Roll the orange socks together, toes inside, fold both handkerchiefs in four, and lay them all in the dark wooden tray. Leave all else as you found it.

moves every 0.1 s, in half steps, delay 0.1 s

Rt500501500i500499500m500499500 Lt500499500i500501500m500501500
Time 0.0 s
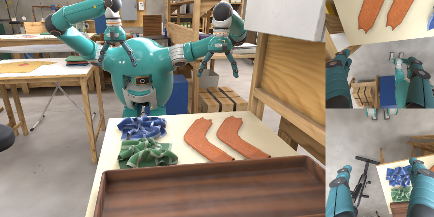C522 R452549501499600500600501495126t500425646i512574647m488574647e383510524 L556557486500600500400500506126t500575645i512426647m488426647e591527547

Rt500509500i500491500m500491500 Lt500491500i500509500m500509500
R500502500t500512500i500488500m500488500 L500502500t500488500i500512500m500512500
Rt500511500i500489500m500489500 Lt500489500i500511500m500511500
R500502500t500508499i500490499m500490499 Lt500491500i500511500m500511500
Rt500507500i500489500m500489500 Lt500493500i500511500m500511500
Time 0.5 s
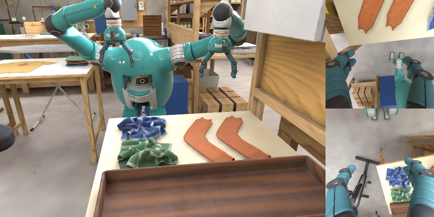C522 R452549501499600500600501495107t500437646i512561647m488561647e383511524 L556557486500600500400500506108t500563646i512438647m488438647e591527547

Rt500506500i500489500m500489500 Lt500494500i500511500m500511500
Rt500506500i500488500m500488500 Lt500494500i500511500m500511500
Rt500507500i500489500m500489500 Lt500494500i500511500m500511500
Rt500507500i500489500m500489500 Lt500493500i500511500m500511500
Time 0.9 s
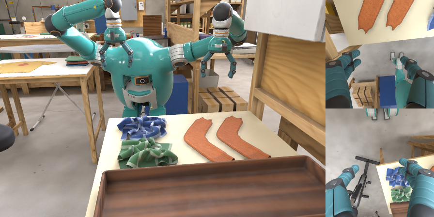C522 R452549501499600500600501495084t500445646i512547647m488547647e383511524 L556558486500600500400500506085t500555646i512453647m488453647e591527547

Rt500508500i500488500m500488500 Lt500492500i500511500m500511500
Rt500509500i500488500m500488500 Lt500491500i500512500m500512500 B507496500
Rt500509500i500488500m500488500 Lt500491500i500512500m500512500 B520489500
Rt500509500i500488500m500488500 Lt500491500i500512500m500512500 B533481500
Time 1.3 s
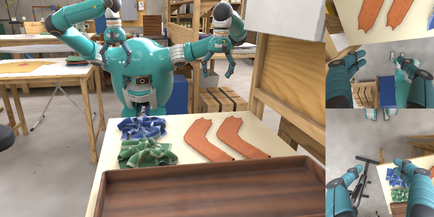C522 R451548501499600500600501495064t500454646i512535647m488535647e381511520 L556557486499600499400500506066t500546646i512464647m488464647e589527544

Rt500509500i500488500m500488500 Lt500491500i500511500m500511500 B541476500
Rt500512500i500494500m500494500 Lt500489500i500506500m500506500 B544474500
Rt500512500i500494500m500494500 Lt500488500i500505500m500505500 B540477500
Rt500512500 Lt500487500 B530483500
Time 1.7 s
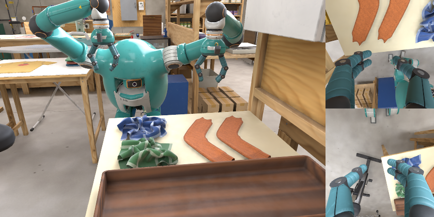C522 R438549480499600500600501495039t500467646i512524647m488524647e369511503 L542558465500600500400500506041t500533646i512475647m488475647e577527526

Rt500504499i500497499m500497499 L504500504t500494498i500507498m500507498 B516491500
Rt500512496i500489497m500489497 Lt500496500i500501500m500501500 B507496503
Rt500504500i500499500m500499500 Lt500497500 B509493510
Rt500512497i500492498m500492498 B519486520
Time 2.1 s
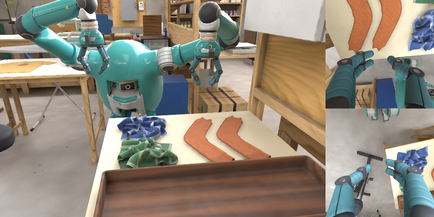C522 R436549476499600500600501495024t500477644i512517646m488517646e366511496 L541557462500600500400500505030t500526645i512479646m488479646e574527522

Rt500500501i500504501m500504501 Lt500498500 B530478529
Rt500499501 B538473535
B543470539
B545469540
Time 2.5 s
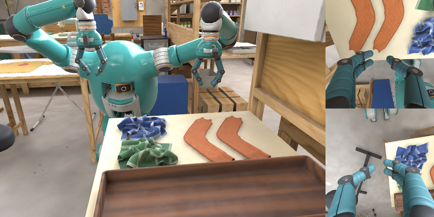C522 R435549462499600500600501504022t500479645i512519646m488519646e364511474 L541558457500600500400500496029t500524646i512478647m488478647e568527520

B543470539
B537474534
B529480527
B520486519
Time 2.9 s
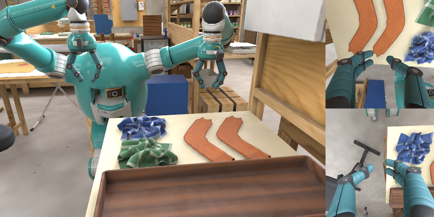C522 R436549442499600500599501516024t500478645i512520646m488520646e364511449 L541558450500600500401500484029t500524646i512478647m488478647e562527517

B510493510
hold
hold
hold
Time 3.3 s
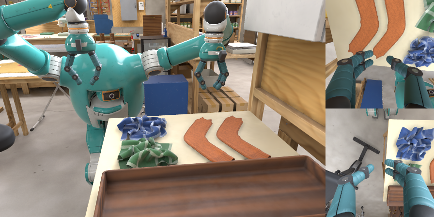C522 R437549439499600500598501518024t500478645i512520646m488520646e365511445 L542558449500600500402500482029t500524646i512478647m488478647e562527516

hold
hold
hold
hold
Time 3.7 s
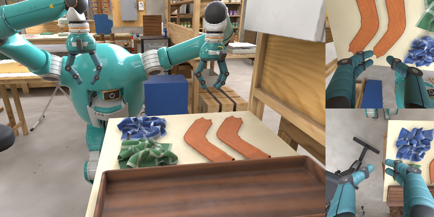C522 R437549440499600500598501518024t500478645i512520646m488520646e365511445 L542558449500600500402500482029t500524646i512478647m488478647e562527516

hold
L500502500
L502508500500498502500
L504516500500496504500
L506522500500492508500
L508528500500490508500
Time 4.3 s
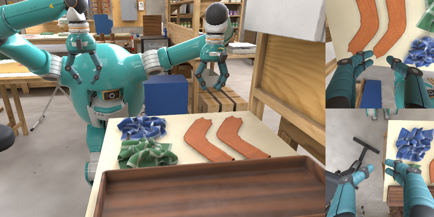C522 R437549440499600500598501518024t500478645i512520646m488520646e365511445 L543561449497600500402497479029t500524646i512478647m488478647e562528517

L510532502498488510500
L512536504498486512500e512526518
L516540506498484512500e512528520
L520544508500482512500
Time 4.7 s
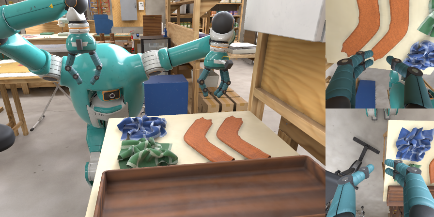C522 R437549440499600500598501518024t500478645i512520646m488520646e365511445 L545569450489599498405489469029t500524646i512477647m488477647e565533521

L522542510498478512500
L524542512498476510500
L526542516498474510500
L528538519498472508500
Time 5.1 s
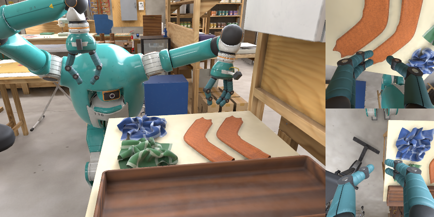C522 R437549440499600500598501518024t500478645i512520646m488520646e365511445 L550578453481598494414481453029t500524646i512477647m488477647e566537529

L532534521496472506500e497502546
L534532523496472504500e495492548
L539530529498468502500e491482552
L541526531498466500500e489480552
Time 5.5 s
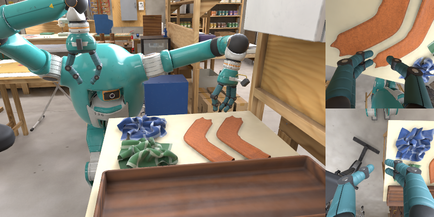C522 R437549440499600500598501518024t500478645i512520646m488520646e365511445 L557584457480597488426477437029t500524646i512477647m488477647e566536538

L538518527498470498500e487478544
L534512525498474496500e485474536
L532508523498476494500e481468532
L530504521498476494500e480466526
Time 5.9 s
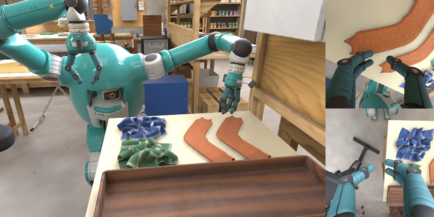C522 R437549440499600500598501518024t500478645i512520646m488520646e365511445 L565587462486597482440477423029t500524646i512477647m488477647e563530547

L526500518500478492500e480466520
L524496514500482492500e480466516
L520496512498486492500e480468510
L516496510500488492500e482470508
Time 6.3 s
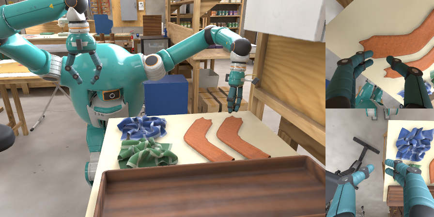C522 R437549440499600500598501518024t500478645i512520646m488520646e365511445 L571587466494598480450480416029t500524646i512477647m488477647e558523550

L514496508500488492500e484472502
L512496504500490492500e484476500
L508498502500494494500e486480500
L504498502500496496500e490484498
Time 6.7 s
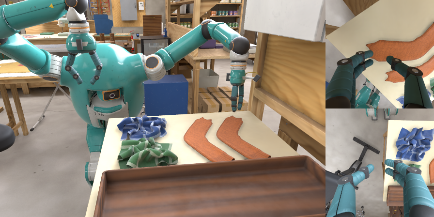C522 R437549440499600500598501518024t500478645i512520646m488520646e365511445 L573586467500598480455483413029t500524646i512477647m488477647e555518550

L504498502e494490500
L502498500500498498500
hold
L500500500
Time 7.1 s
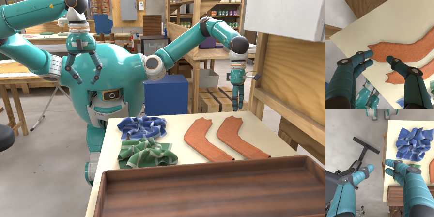C522 R437549440499600500598501518024t500478645i512520646m488520646e365511445 L574586467503598480456483412029t500524646i512477647m488477647e554516550

hold
hold
L500510500508500502500
L502518500516500502500
L504528498522500502500
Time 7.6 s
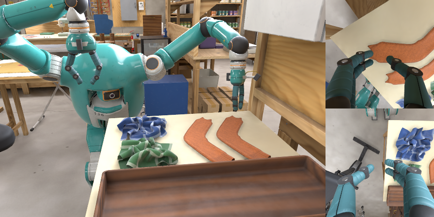C522 R437549440499600500598501518024t500478645i512520646m488520646e365511445 L574587467502599484456487411029t500524646i512477647m488477647e556518547

L502536500524500502500
L502536500520500502500
L502528500
L500518500504500500500
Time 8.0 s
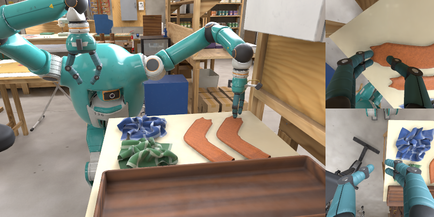C522 R437549440499600500598501518024t500478645i512520646m488520646e365511445 L574594467500600499456499410029t500524646i512477647m488477647e560524540

L500510500
L500506500
L500502500
hold
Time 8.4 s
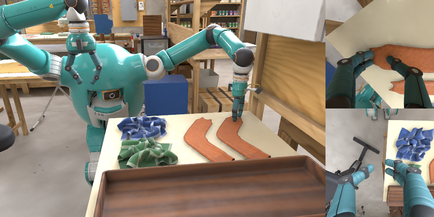C522 R437549440499600500598501518024t500478645i512520646m488520646e365511445 L574596467500600500456500410029t500524646i512477647m488477647e561524539

hold
L500504500
L500508500
hold
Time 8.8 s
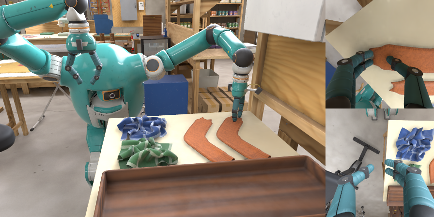C522 R437549440499600500598501518024t500478645i512520646m488520646e365511445 L574597467500600500456500410029t500523645i512477647m488477647e561524539

hold
L500506500t500501500
L500508500
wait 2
Li500499500
Le508516504
L500508500e512524506
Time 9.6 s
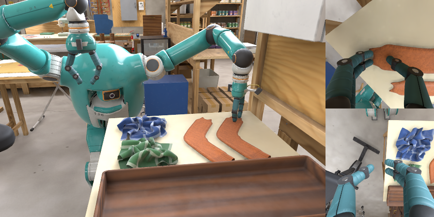C522 R437549440499600500598501518024t500478645i512520646m488520646e365511445 L574597467500600500457500410029t500524645i512477647m488477647e561525540

Lt500501501i500499500m500499500e512524504
Le510520504
Lt500502501e508518502
Le508518502
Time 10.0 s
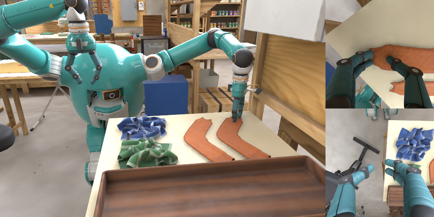C522 R437549440499600500598501518024t500478645i512520646m488520646e365511445 L574597467500600500456500410029t500523645i512477647m488477647e563529541

hold
Le506516502
hold
Lm500499500
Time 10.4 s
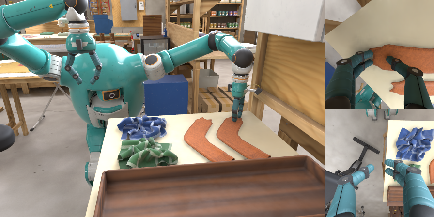C522 R437549440499600500598501518024t500478645i512520646m488520646e365511445 L574597467500600499457500410030t500523645i512477646m488477647e564532541

hold
Lt500503501
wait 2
Lt500496500i500505500m500504500
hold
Lt500496500m500505500
Lt500496500i500505500m500505500
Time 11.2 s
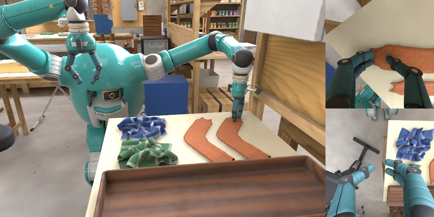C522 R437549440499600500598501518024t500478645i512520646m488520646e365511445 L574597467500600499457499410024t500521645i512480646m488480646e564532541

Lt500496500i500505500m500505500
Lt500496500m500505500
Lt500496500i500505500m500505500
Lt500496500i500504500m500505500
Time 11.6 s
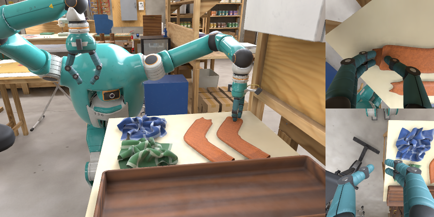C522 R437549440499600500598501518024t500478645i512520646m488520646e365511445 L574597467500600499457500410016t500518645i512485646m488485646e564532541

Li500504500m500505500
Lt500496500i500504500m500505500
Li500504500m500505500
Lt500497501i500504500m500505500
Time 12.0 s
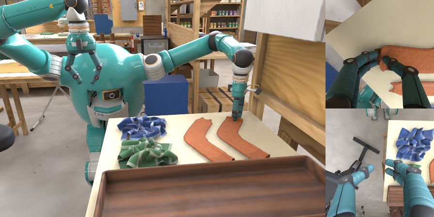C522 R437549440499600500598501518024t500478645i512520646m488520646e365511445 L574597467500600500457500410007t500514645i512490646m488490646e564532541

Lt500497501i500504500m500504500
Lt500497501i500504500m500505500
Lt500496500i500505500m500505500
Lt500496500i500505500m500505500
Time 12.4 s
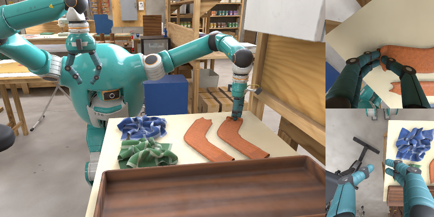C522 R437549440499600500598501518024t500478645i512520646m488520646e365511445 L574597467500600499457500410000t500510645i512494647m488495647e564532541

Lt500501500i500505500m500505500
Lt500498499i500502499m500502499
Lt500494498i500504498m500505498
Lt500489496i500506496m500507496
L496504498498500500500t500488495i500508496m500509496
L490494494494500500500
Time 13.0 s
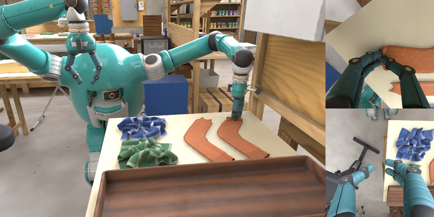C522 R437549440499600500598501518024t500478645i512520646m488520646e365511445 L574597467500600499457499410000t500510645i512497646m488497647e564532542

L478476488488500500500i500507497m500509496e498500514
L466456477480500498500
L458442473474500496500
L455436471474496498500
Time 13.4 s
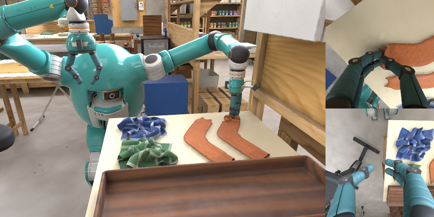C522 R437549440499600500598501518024t500478645i512520646m488520646e365511445 L569590463502599488457490411000t500510645i512497646m488497647e563531546

L451428467474490498500
L447424463472486497500
L443418463472484497500
L441416463472484499500e506508486
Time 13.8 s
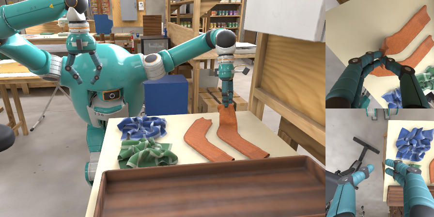C522 R437549440499600500598501518024t500478645i512520646m488520646e365511445 L556572455506594466464470411000t500510645i512497646m488497647e562530548

L441418461472484499500
L443420461472484497500
L449420453474484498500
L459422443478488498500
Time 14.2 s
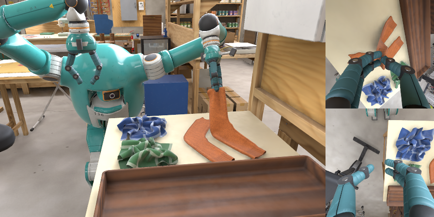C522 R437549440499600500598501518024t500478645i512520646m488520646e365511445 L544553445513585448475453416000t500510645i512497646m488497647e565533538

L471428431482494498500
L479432420486498498500e498520380
L486434414488500498500
L486434414488500496500
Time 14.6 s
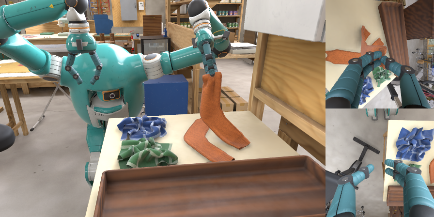C522 R437549440499600500598501518024t500478645i512520646m488520646e365511445 L539538429515579440476444421000t500510645i512497646m488497647e564537513

L488436414488500496500
L488434414488500496500
L490438412488500496500
L494446408
